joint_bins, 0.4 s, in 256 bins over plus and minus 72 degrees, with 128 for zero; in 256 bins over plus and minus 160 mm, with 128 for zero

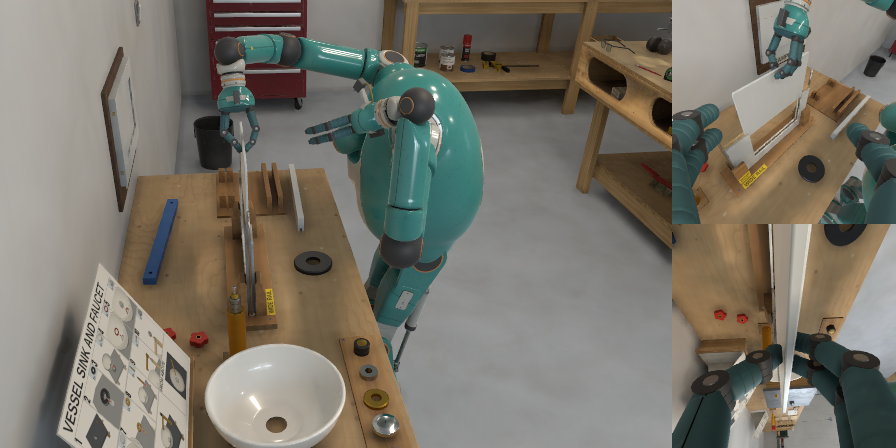R joints 111 19 -66 63 -65 80 59, 438 182 380, -13 45 -88, -98 -18 5, 0, tips 0 -7 145, 12 10 146, -12 9 147. L joints 22 64 75 131 -56 108 -75, 224 346 502, 67 -59 -45, -66 -75 -1, 110, tips 0 64 146, 12 -63 147, -12 -63 147. Torso joints 484. Base. Camera 299 1714 1069, -6 -86 -51, -100 5 3

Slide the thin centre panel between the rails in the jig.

119 129 124 136 123 119 128 0 128 128 128 128 128 128 128 128 128 128 128 128 128 128 128 128 222 128 128 128 128 128 128 128 128 128 128 128 128 128
